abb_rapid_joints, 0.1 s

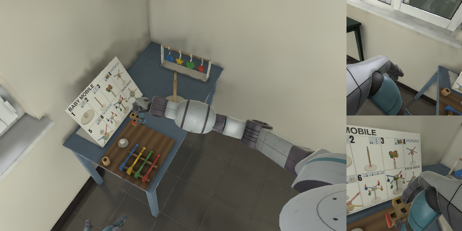R joints 54 27 -41 79 18 -62 71, 871 -190 127, 17 30 -94, 87 -50 0, 46, tips 21 25 153, 33 89 154, 10 92 154. L joints 3 29 -1 135 14 -73 90, 547 262 223, 43 -54 -72, -63 -75 19, 119, tips 21 14 152, 30 -130 154, 6 -130 154. Torso joints 527. Base. Camera 248 224 1251, 36 -41 -84, -73 -68 2
T_ROB_R: MoveAbsJ [53.8,27.4,-40.8,79.4,17.8,-62.1,71.0], vmax, fine, tool0;
T_ROB_R: g_MoveTo 45.5;
T_ROB_R: Set_thumb [21.4,24.6,152.9];
T_ROB_R: Set_index [32.7,89.3,154.2];
T_ROB_R: Set_middle [9.7,91.8,154.2];
T_ROB_L: MoveAbsJ [3.0,29.3,-0.6,134.7,13.5,-73.0,90.0], vmax, fine, tool0;
T_ROB_L: g_MoveTo 119.0;
T_ROB_L: Set_thumb [21.4,13.5,151.9];
T_ROB_L: Set_index [29.9,-129.6,153.6];
T_ROB_L: Set_middle [5.8,-130.1,154.5];
Set_torso [527.5];
Set_base [0.0,0.0,0.0];

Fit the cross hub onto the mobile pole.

T_ROB_R: MoveAbsJ [54.2,29.4,-38.5,84.1,16.5,-70.0,76.2], vmax, fine, tool0;
T_ROB_R: g_MoveTo 30.1;
T_ROB_R: Set_thumb [23.3,47.7,148.4];
T_ROB_R: Set_index [32.7,78.9,152.7];
T_ROB_R: Set_middle [8.7,80.3,151.3];
T_ROB_L: MoveAbsJ [3.0,29.3,-0.6,134.7,13.5,-73.1,90.0], vmax, fine, tool0;
T_ROB_L: Set_thumb [21.3,13.5,151.9];
Set_base [0.1,0.0,0.0];
